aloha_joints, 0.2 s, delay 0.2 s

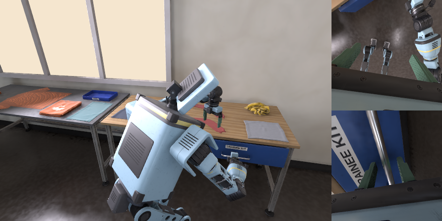R joints 62 24 -53 73 54 -12 75, 647 -81 44, 71 59 -39, -31 -24 -92, 45. L joints 123 6 -68 95 -85 112 -89, 432 -26 403, 0 0 -100, 0 -100 0, 110. Torso joints 355. Base. Camera -440 -750 1031, 51 74 -44, 81 -58 -3
[2.154, 0.100, -1.188, 1.658, -1.481, 1.954, -1.555, 1.00, 1.074, 0.415, -0.920, 1.279, 0.944, -0.215, 1.302, 0.41, 0.355, 0.000, 0.000, 0.000]

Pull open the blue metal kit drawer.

[2.153, 0.100, -1.188, 1.658, -1.480, 1.954, -1.556, 1.00, 1.083, 0.411, -0.928, 1.265, 0.953, -0.210, 1.298, 0.41, 0.355, 0.000, 0.000, 0.000]
